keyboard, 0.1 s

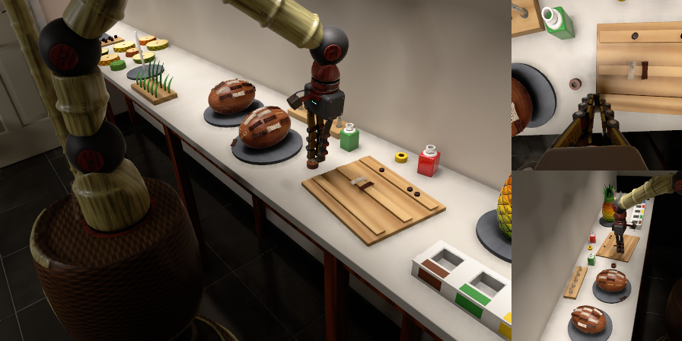R 98 572 911, -9 99 7, 49 11 -86, 11. Base. Camera 1510, -6 55 83, 99 11 0

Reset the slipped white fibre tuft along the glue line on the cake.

> a5 r8 w18 i1 q1 j3 x2
